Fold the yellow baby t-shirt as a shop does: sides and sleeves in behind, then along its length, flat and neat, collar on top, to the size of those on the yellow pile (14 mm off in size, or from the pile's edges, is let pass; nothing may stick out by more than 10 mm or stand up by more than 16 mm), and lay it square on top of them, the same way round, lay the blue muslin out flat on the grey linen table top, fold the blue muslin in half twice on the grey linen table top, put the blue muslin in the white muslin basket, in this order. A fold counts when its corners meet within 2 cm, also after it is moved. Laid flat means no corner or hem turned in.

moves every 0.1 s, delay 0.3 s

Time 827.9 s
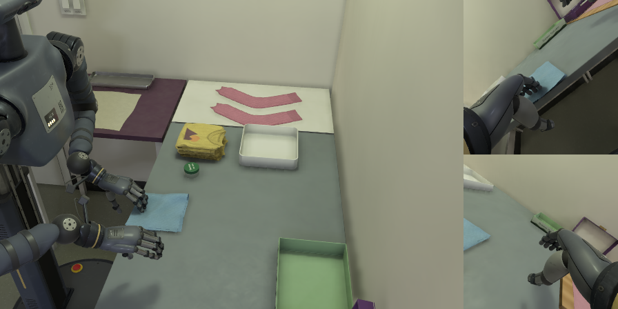C537 R443736449535592517593463507072t515503624i521590625m504590625r487591622l473591609e349684380 L417762515534594491409535524077t515499624i521407626m504407625r487407621l472406608e364719605

L496502501
L497502501i500503500m500504500
Lm500504500
Li500503500m500505500
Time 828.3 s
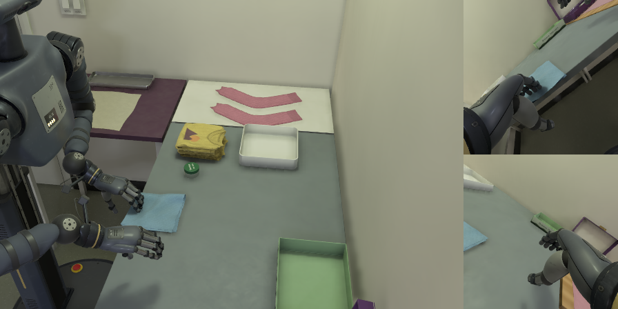C537 R443736449535592517593463507072t515503624i521590625m504590625r487591622l473591609e349684380 L414763516534594491410535524078t515499624i521406625m504405625r487407621l472406608e362718606

Li500503500
hold
Li500503500m500505500
hold
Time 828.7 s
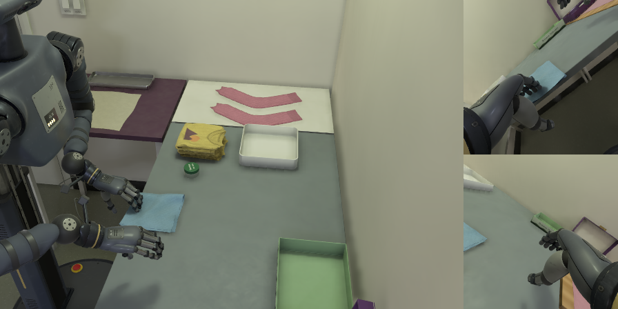C537 R443736449535592517593463507072t515503624i521590625m504590625r487591622l473591609e349684380 L414763516534593491410536524077t515499624i521407625m504406625r487407621l472406608e362718606

L500501500m500505501
L501498500i500502501
L503496500
L506495499i500500501
L508496498i500498500m500501500
L508498498m500497500
L507501499
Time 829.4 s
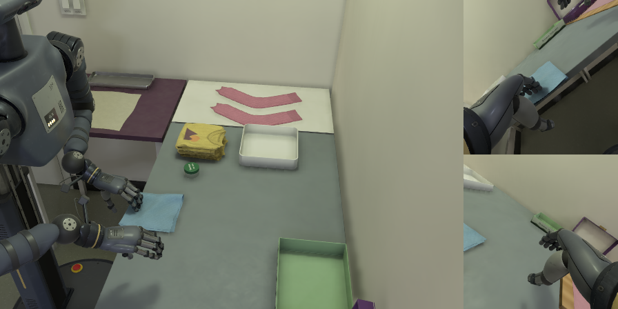C537 R443736449535592517593463507072t515503624i521590625m504590625r487591622l473591609e349684380 L414762516534594491409535524074t515499624i521410626m504410626r487407621l472406608e362718606

L506504499m500497500
L504506499
L501506500
hold
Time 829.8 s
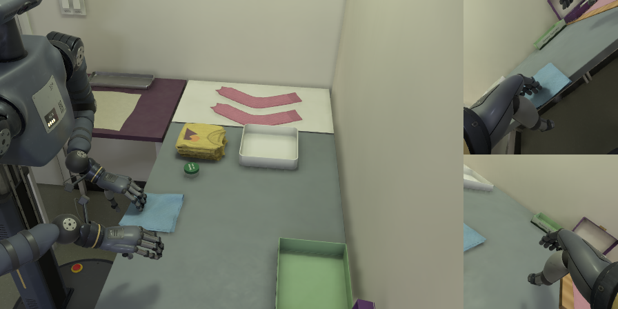C537 R443736449535592517593463507072t515503624i521590625m504590625r487591622l473591609e349684380 L417761515534594491409535524075t515499624i521408626m504409626r487407621l472406608e364719605

L499504501
L498504501
L495503501m500501500
L493503501i500502500
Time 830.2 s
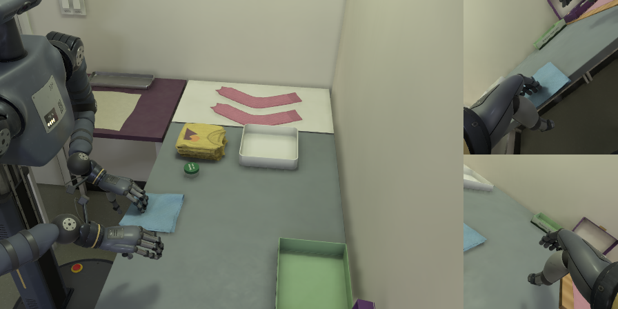C537 R443736449535592517593463507072t515503624i521590625m504590625r487591622l473591609e349684380 L418763515534594491410535524077t515499624i521407626m504407625r487407621l472406608e364719605

L491503501m500503500
L490503501i500503500
L491502502i500504500m500504500
L492502502m500505500
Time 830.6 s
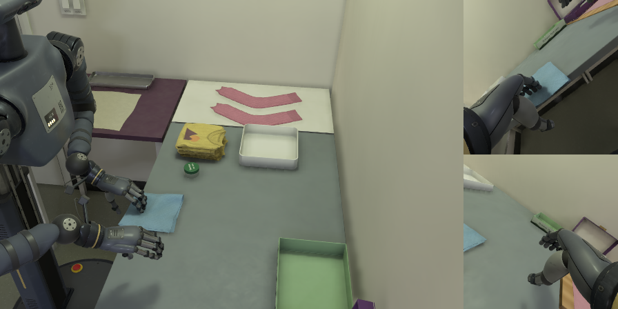C537 R443736449535592517593463507072t515503624i521590625m504590625r487591622l473591609e349684380 L417763515535593491410536524078t515499624i521406625m504405625r487407621l472406608e363719605

L493502501
Li501503500m500505500
hold
Li501503501
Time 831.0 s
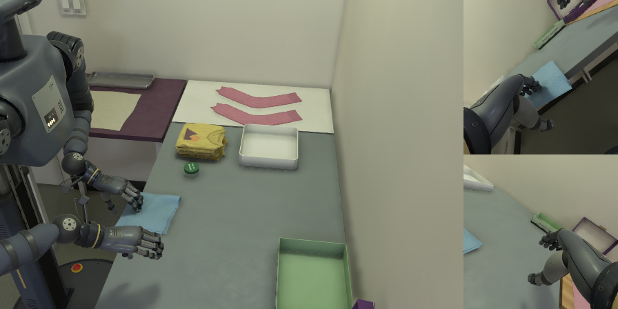C537 R443736449535592517593463507072t515503624i521590625m504590625r487591622l473591609e349684380 L414763515535593491410536524077t515499624i521407625m504406625r487407621l472406608e361718606

Lm500505501
hold
hold
Li500502500
hold
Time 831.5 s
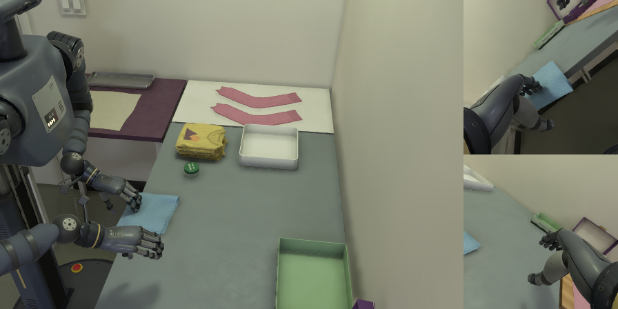C537 R443736449535592517593463507072t515503624i521590625m504590625r487591622l473591609e349684380 L413763515535593491410536524076t515499624i521409625m504407625r487407621l472406608e361718606

hold
L500504500500500496500t500492500i500508500m500509500r500509500l500507502e502500501
L501505500499500489500t500488500i500512500m500512500r500513500l500511502e501500500
L501506500497500486500t500488500i500512500m500512500r500513500l500511501
L501507500496499486500t500489500i500512500m500512500r500512500l500511500
L501507500495499486500t500490500i500511500m500512500r500505500l500504500
L501507500495500486500t500498500i500502500m500502500
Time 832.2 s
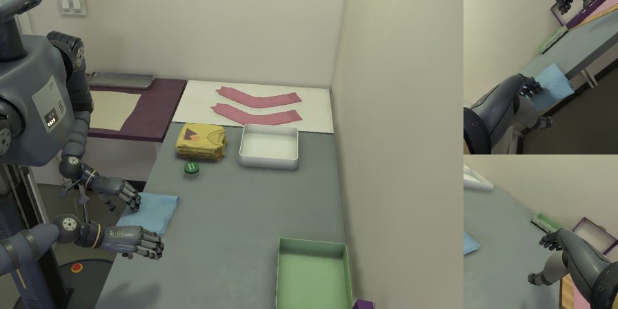C537 R443736449535592517593463507072t515503624i521590625m504590625r487591622l473591609e349684380 L414763515545589490415547523060t515490624i521415625m504414625r487417621l473416610e361718605

L502507500496500487500t500501500m500500499r500503500l500502500
L503506500496500488500t500500499i500502500m500502499l500504500
L504504500496501487500t500492499i500506499m500505499
L503504500496502487500t500496500i500505500m500505500
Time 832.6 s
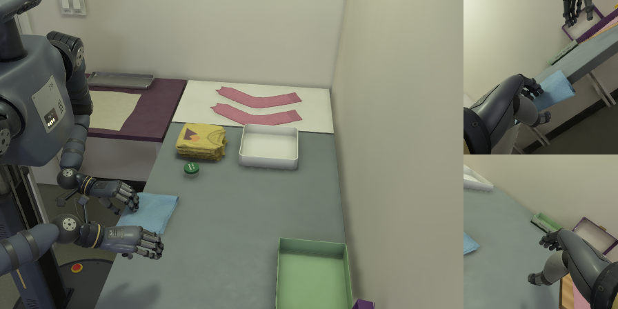C537 R443736449535592517593463507072t515503624i521590625m504590625r487591622l473591609e349684380 L416764515564575484427566518046t515482624i521420626m504420626r487424621l472422610e361719604

L503503500496501490500i500505500m500505500
L503501500496501492500m500504500
L503500500497501492500t500497500i500502500m500501500r500502500l500501500
L502500499499500493500t501490498i500504499m500502499r500503500l500502500
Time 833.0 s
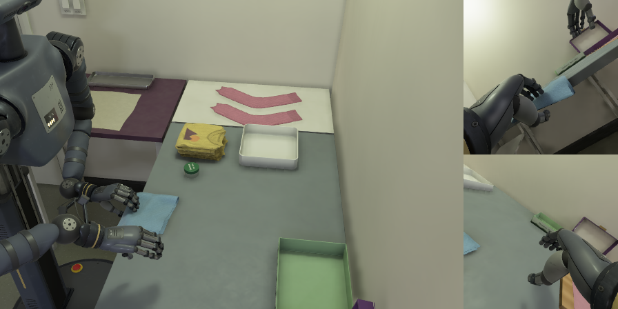C537 R443736449535592517593463507072t515503624i521590625m504590625r487591622l473591609e349684380 L417765514577560479442580515039t515478624i521423625m504423625r487426621l472425610e363721601

L501499499499500494500t500498500i500502500m500501500r500504500l500504500
L500497500499500496500t500504500m500502500r500499500l500499500
L500496501500500497500
L500495500500500497500
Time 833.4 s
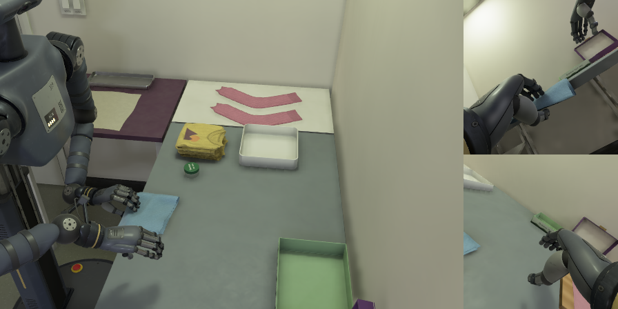C537 R443736449535592517593463507072t515503624i521590625m504590625r487591622l473591609e349684380 L419765514583550477451586512031t516473623i521428625m504426625r487429621l472427610e365722599

L500494500
L500494500500500498500
L500494501
L500495500
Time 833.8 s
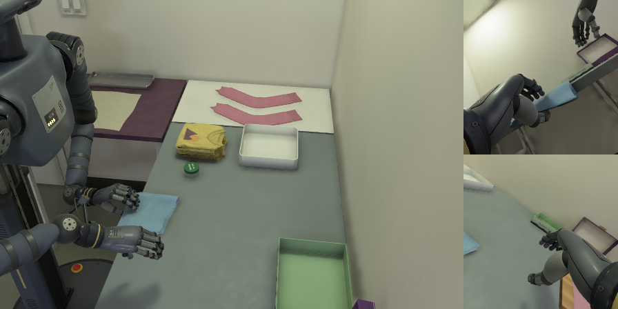C537 R443736449535592517593463507072t515503624i521590625m504590625r487591622l473591609e349684380 L419762514586546476456589512036t515479624i521428625m504428625r487428621l472426610e365722598

L500497500
hold
hold
hold
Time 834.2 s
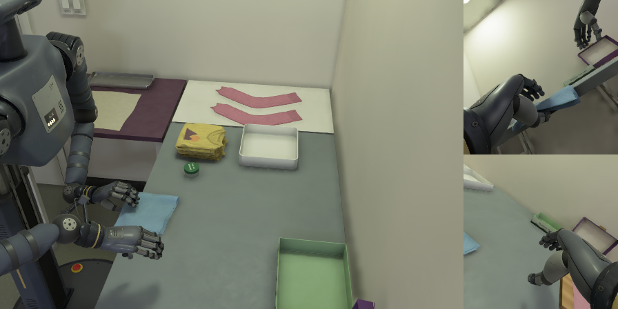C537 R443736449535592517593463507072t515503624i521590625m504590625r487591622l473591609e349684380 L419760514586545476457589512036t515479624i521428625m504428625r487427621l472425610e365722599

L500499500t500496500i500505500m500504500r500504500l500504500
L501499500499499499500
L501499500i500505500m500504500r500504500l500504500
L501498500t500497500i500505500m500504500r500504500l500505500
Lt500497500i500505500m500504500r500504500l500505500
L500499501i500505500m500504500r500504500l500506500
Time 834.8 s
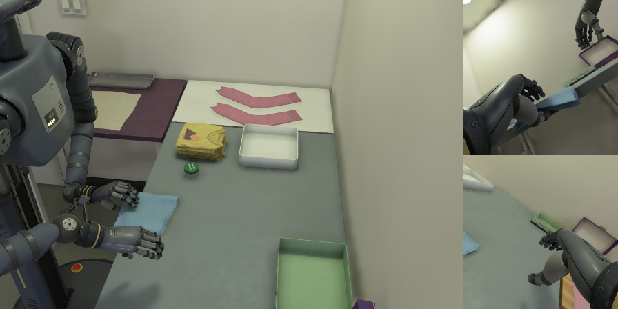C537 R443736449535592517593463507072t515503624i521590625m504590625r487591622l473591609e349684380 L419760514587544477458590511029t515476624i521432625m504431625r487431621l472429610e365722599

Lt500497500i500505500m500504500r500504500l500506500
L499499500t500497500i500505500m500504500r500504500l500506500
Lt500497500i500506500m500504500r500504500l500507500
L499500500t500496500i500506500m500504500r500504500l501507499
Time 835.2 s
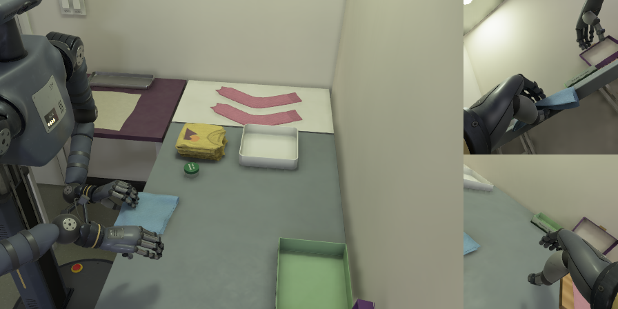C537 R443736449535592517593463507072t515503624i521590625m504590625r487591622l473591609e349684380 L419759514587544477458590511021t515473624i521438625m504436625r487436621l472435610e365722599

L499501501t500496500i500506499m500504500r500504500l501507499
L498501501t500496500i500506499m500504500r500504500l500506500
L498501500t500495500i500506499m500505500r500505500
L499501500t499495500m500505500r500505500l500504500
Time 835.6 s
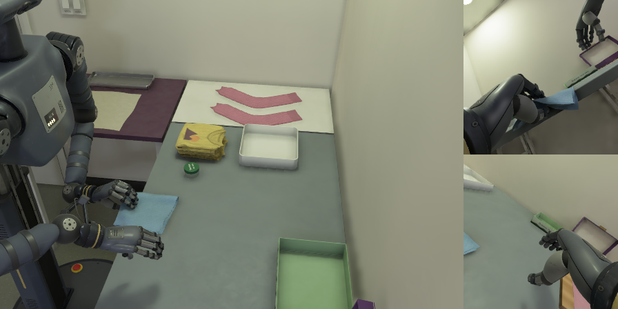C537 R443736449535592517593463507072t515503624i521590625m504590625r487591622l473591609e349684380 L419759514587544477458590511012t515470624i521444626m504441625r487441621l472444609e365722599

Lt499495500i500504499m500505500r500505500
Lt500494500i500504499m500505500r500505500
Lt500492499m500505500r500505500
Lt500496499m500506500r500504500
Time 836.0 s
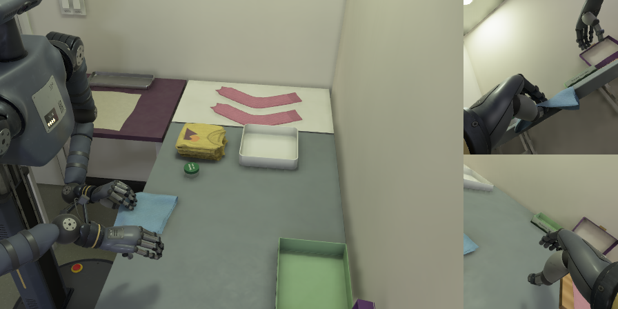C537 R443736449535592517593463507072t515503624i521590625m504590625r487591622l473591609e349684380 L418759515587544477458590511004t515466625i521449625m504446625r487447621l472450609e365722599

Lt500489497i499505498m500503498
Lt501481494i498508497m500505497
L500501500t502475492i498511496m501505496
hold
hold
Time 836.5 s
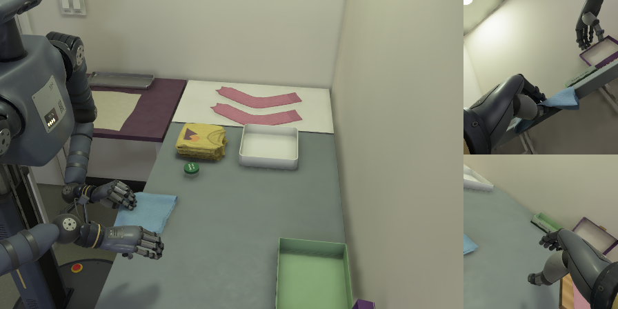C537 R443736449535592517593463507072t515503624i521590625m504590625r487591622l473591609e349684380 L418759515587544477458590511002t515467626i522450626m504450627r487451622l472451609e365722599

Lm500507497
L501500500
L502498500500500502500
L502494500501500504500i499512495
L503489500501500506500
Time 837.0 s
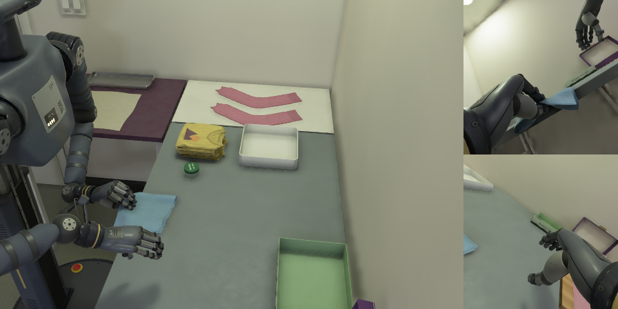C537 R443736449535592517593463507072t515503624i521590625m504590625r487591622l473591609e349684380 L418759515587544477458590511001t515465626i521449626m504448626r487451622l472451609e365722599

L505485500501500508500
L508482499501500510500
L510480499501500511500
L512479498501500511500
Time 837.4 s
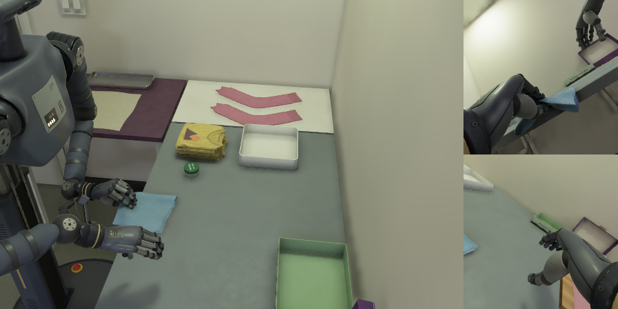C537 R443736449535592517593463507072t515503624i521590625m504590625r487591622l473591609e349684380 L419757514584549477453587512001t515465626i522449626m504448627r487451622l472451609e364721601

L513479498501500511500
L515480498501500511500e506498504
L516480497501500511500
L517479497501500510500
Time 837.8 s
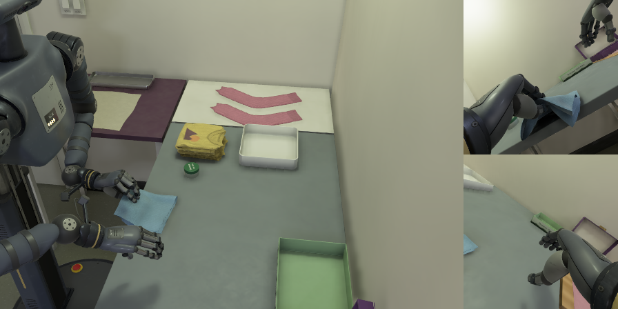C537 R443736449535592517593463507072t515503624i521590625m504590625r487591622l473591609e349684380 L423749514575562478439578513001t515465626i522449626m504448627r487451622l472451609e364718606

L517480497501500510500
L518481497501500510500
L519481497501500510500
L519482497502500510500
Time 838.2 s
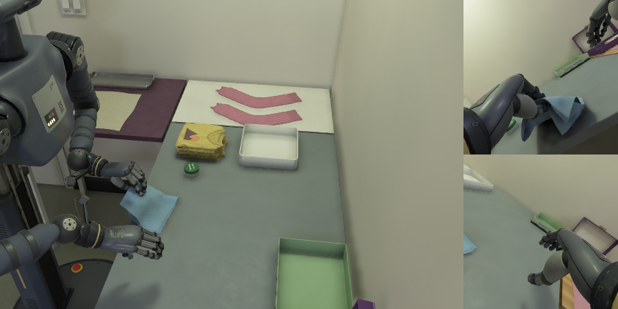C537 R443736449535592517593463507072t515503624i521590625m504590625r487591622l473591609e349684380 L429740513563574479427567514001t515465626i522449626m504448627r487452622l472451609e366718607

L519482497501500509500
L519481498501500509500
L519481498501500508500e527505485
L519481499501500508500e529504484
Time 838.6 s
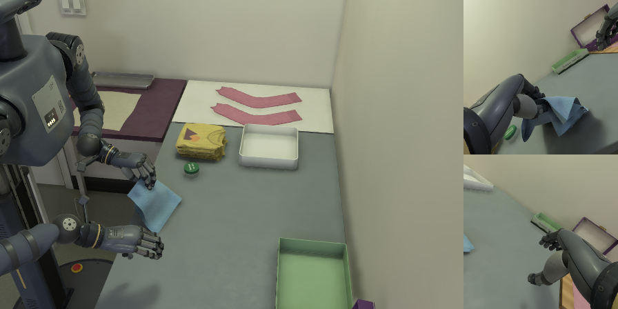C537 R443736449535592517593463507072t515503624i521590625m504590625r487591622l473591609e349684380 L437732512551584481417554516001t515465626i522449626m504448627r487452622l472451609e372721602

L519481499501499507500e527503483
L518481500501499507500
L518482501500499507500
L519484502500499506500
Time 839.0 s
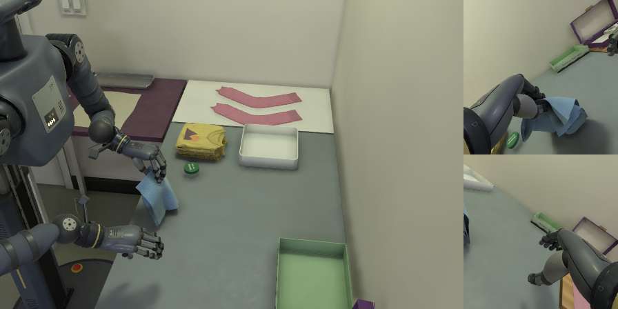C537 R443736449535592517593463507072t515503624i521590625m504590625r487591622l473591609e349684380 L445724511540590482411543516001t515465626i522449626m504448627r487452622l472451609e383723596

L519486503501499505500
L518487505501499504500
L518488508500498503500
L519489512500498502500
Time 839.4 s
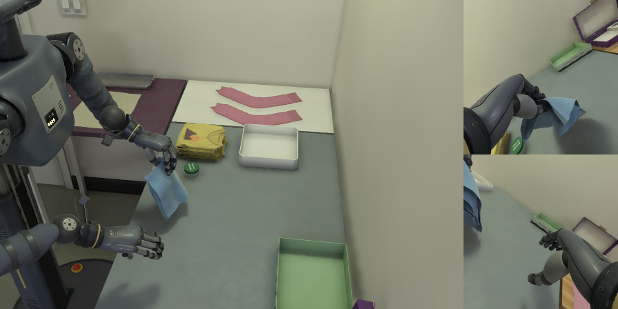C537 R443736449535592517593463507072t515503624i521590625m504590625r487591622l473591609e349684380 L453717511531594483407533515001t515465626i522449626m504448627r487452622l472451609e394723589

L519490514500498502500
L518492515500498502500
L516494514500498502500
L512496511
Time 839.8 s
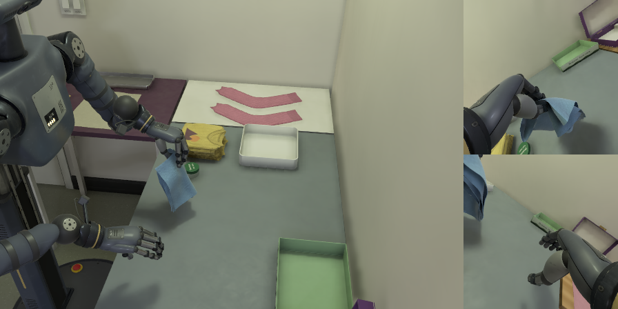C537 R443736449535592517593463507072t515503624i521590625m504590625r487591622l473591609e349684380 L461711515526595484405528513001t515465626i522449626m504448627r487452622l472451609e402721586

L507497508501499501500
L503499504
hold
L500500500
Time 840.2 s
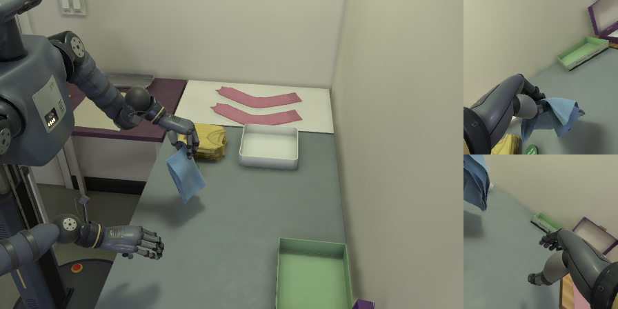C537 R443736449535592517593463507072t515503624i521590625m504590625r487591622l473591609e349684380 L468709521524596485404525511001t515465626i522449626m504448627r487452622l472451609e406719588

hold
hold
hold
hold
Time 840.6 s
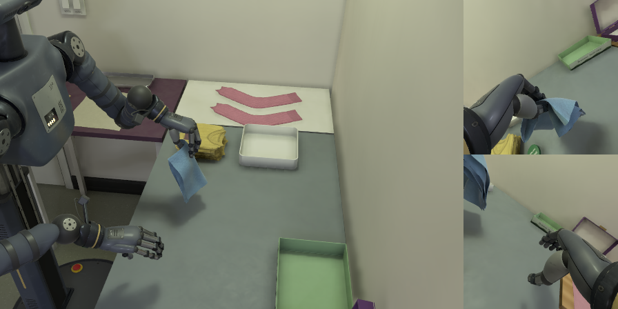C537 R443736449535592517593463507072t515503624i521590625m504590625r487591622l473591609e349684380 L469708522523596486404525511001t515465626i522449626m504448627r487452622l472451609e407718588

hold
hold
hold
L500502498
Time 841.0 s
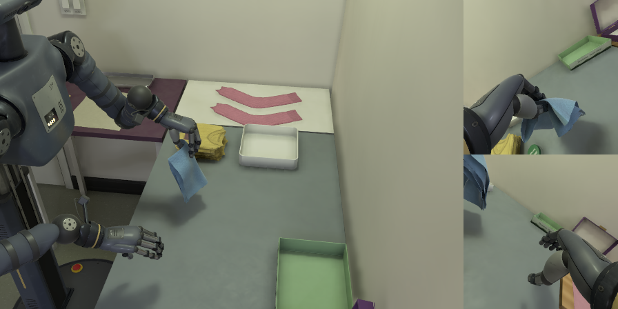C537 R443736449535592517593463507072t515503624i521590625m504590625r487591622l473591609e349684380 L469708522523596486404525511001t515465626i522449626m504448627r487452622l472451609e407718588

L499504496499500499500
L498506493499500498500
L498509490500500497500
L498511488500500497500e495503498
L497511486499500497500
L497512487499500497500
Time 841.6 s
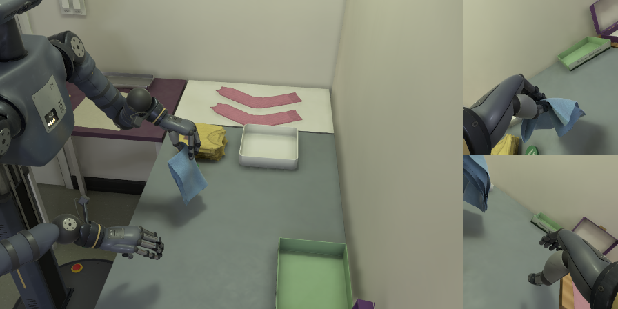C537 R443736449535592517593463507072t515503624i521590625m504590625r487591622l473591609e349684380 L469710520524596485404526510001t515465626i522449626m504448627r487452622l472451609e405719588

L496512487500500496500
L494511487500500495500
L491512486500500496500
L489512487499500496500
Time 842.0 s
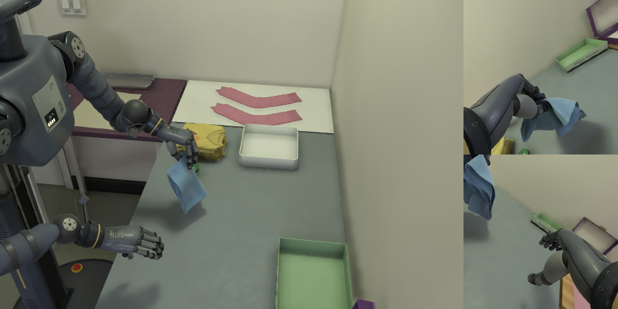C537 R443736449535592517593463507072t515503624i521590625m504590625r487591622l473591609e349684380 L468715514529595485405530510001t515465626i522449626m504448627r487452622l472451609e402721586

L488511489499501495500
L487511493500500495500
L487511497500500495500
L486511500500500494500
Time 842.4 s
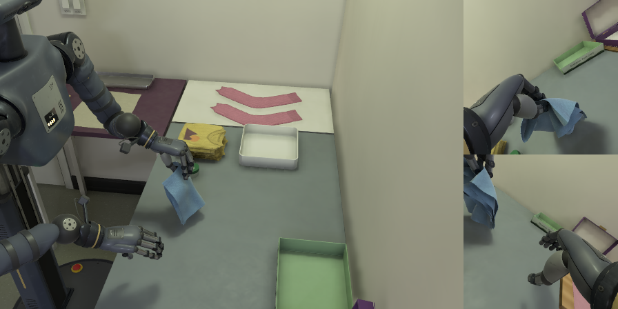C537 R443736449535592517593463507072t515503624i521590625m504590625r487591622l473591609e349684380 L465720508535592484408537510001t515465626i522449626m504448627r487452622l472451609e397724584

L484510501500500493500
L483509502499500493500e482500512
L482510502499500493500e483499513
L482510502500500493500
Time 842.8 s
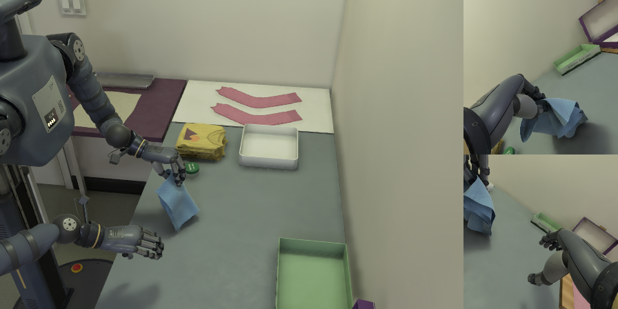C537 R443736449535592517593463507072t515503624i521590625m504590625r487591622l473591609e349684380 L459725506543589484411545510001t515465626i522449626m504448627r487452622l472451609e389725586

L483510502500500494500
L484510502499500494500
L484511503500500493500
L484511504500500493500
